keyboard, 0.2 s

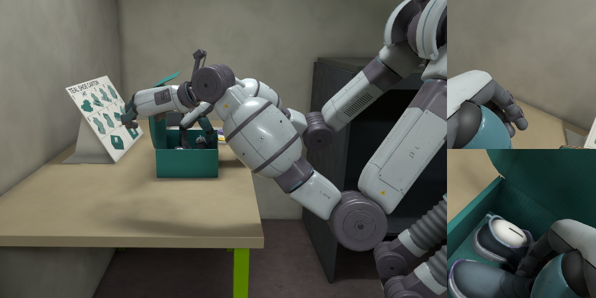R -78 379 1240, 22 97 1, -97 22 -2, 33, tips 21 29 153, 30 83 155, 6 81 154. L -207 213 988, -34 57 74, 91 0 42, 44, tips 22 -26 153, 30 -90 155, 5 -91 155. Base. Camera 1217, 0 29 96, 100 -1 0

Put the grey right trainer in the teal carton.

R> f1 x2 thumb -2 -14 2 index 2 9 2 middle 0 5 1
